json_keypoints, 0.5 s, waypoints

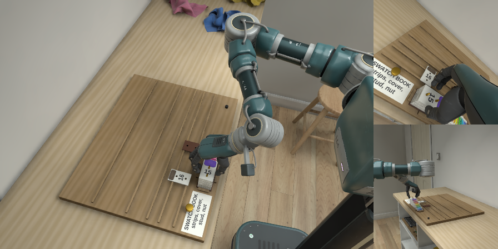R 409 26 86, 0 0 -100, 100 -8 0, 42, tips 15 18 124, 24 75 125, 7 75 125, -10 42 57, -22 41 53. Base. Camera 442 506 815, 6 -65 -75, -98 -17 7
{"arm": {"points": [408.6, 26.8, 206.1, 377.9, 29.0, 86.1, 439.4, 23.8, 86.1], "thumb": [14.6, 18.4, 124.3], "index": [23.8, 74.9, 125.4], "middle": [6.6, 75.3, 125.4], "ring": [-10.3, 42.2, 57.4], "little": [-22.0, 41.2, 52.5]}, "base": [0.0, 0.0, 0.000]}

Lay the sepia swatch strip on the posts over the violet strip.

{"arm": {"points": [433.9, 28.8, 228.9, 405.4, 16.0, 108.9, 462.5, 40.7, 108.9], "thumb": [14.7, 18.8, 124.3], "index": [23.7, 75.4, 125.4], "middle": [6.6, 75.4, 125.4], "ring": [-10.2, 40.6, 64.0], "little": [-21.4, 39.4, 58.7]}}
